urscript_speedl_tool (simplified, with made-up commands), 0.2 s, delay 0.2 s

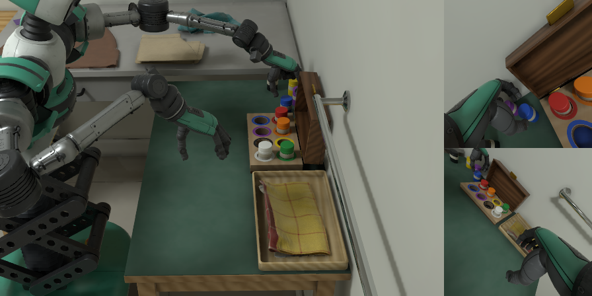R -60 736 1028, 0 100 0, 97 0 26, 63, tips 15 8 124, 21 86 125, 4 86 125, -13 87 122, -27 89 109. L 178 820 1448, 11 99 0, -99 11 -3, 48, tips 15 -15 124, 24 -78 125, 6 -79 126, -10 -40 66, -22 -39 59. Base. Camera 898, -1 58 82, 100 2 0

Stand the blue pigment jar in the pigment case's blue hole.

right: speedl(in_tool([0.000, 0.000, 0.000, 0.00, 0.00, 0.00]), a=5)
right: rq_move(88)
right: set_thumb([0.000, 0.000, 0.000])
right: set_index([0.000, 0.000, 0.000])
right: set_middle([0.000, 0.000, 0.000])
right: set_ring([0.000, 0.000, 0.000])
right: set_little([0.000, 0.000, 0.000])
left: speedl(in_tool([-0.001, 0.003, 0.042, 0.00, 0.00, 0.00]), a=5)
left: rq_move(130)
left: set_thumb([0.000, 0.000, 0.000])
left: set_index([0.000, 0.000, 0.000])
left: set_middle([0.000, 0.000, 0.000])
left: set_ring([0.000, 0.000, 0.000])
left: set_little([0.000, 0.000, 0.000])
set_base([0.000, 0.000, 0.00])
